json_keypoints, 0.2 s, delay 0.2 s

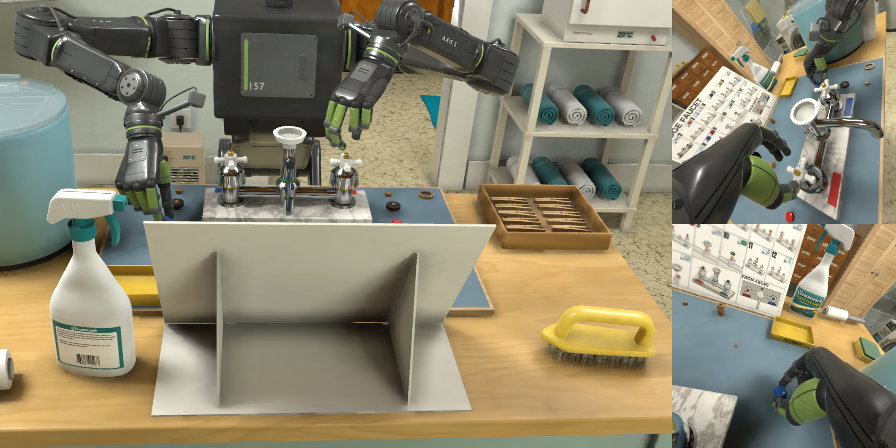R 565 -206 44, 7 28 -96, 97 -25 0, 5, tips 15 33 124, 16 62 125, 7 45 63, -10 41 57, -22 41 52. L 492 107 168, 0 0 -100, -73 69 0, 36, tips 15 -21 124, 24 -72 125, 6 -72 125, -10 -40 66, -21 -39 59. Base. Camera 1774 -72 744, -86 11 -50, 9 99 7
{"right": {"points": [556.5, -239.6, 158.8, 553.2, -202.7, 44.0, 577.3, -208.9, 44.0], "thumb": [15.1, 33.5, 124.1], "index": [15.7, 62.3, 125.0], "middle": [6.7, 44.6, 63.0], "ring": [-9.6, 41.4, 56.7], "little": [-21.8, 41.3, 51.5]}, "left": {"points": [491.7, 107.3, 287.8, 471.6, 126.0, 167.6, 512.5, 87.5, 167.9], "thumb": [15.0, -21.1, 124.5], "index": [23.7, -72.2, 125.3], "middle": [6.0, -72.4, 124.9], "ring": [-9.7, -39.9, 65.9], "little": [-21.0, -38.8, 59.3]}, "base": [0.0, 0.0, 0.000]}

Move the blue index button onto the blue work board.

{"right": {"points": [542.1, -252.0, 138.6, 547.0, -196.4, 31.9, 566.3, -201.6, 31.9], "thumb": [15.9, 44.0, 121.0], "index": [17.1, 52.2, 122.1], "middle": [6.7, 45.0, 62.6], "ring": [-10.6, 42.2, 55.8], "little": [-21.7, 42.1, 50.7]}, "left": {"points": [491.7, 106.9, 287.8, 471.5, 125.8, 167.7, 512.6, 87.0, 168.0], "thumb": [14.9, -21.1, 124.4], "index": [23.7, -72.1, 125.3], "middle": [5.9, -72.5, 124.8], "ring": [-9.7, -39.7, 65.9], "little": [-21.6, -38.8, 59.3]}}
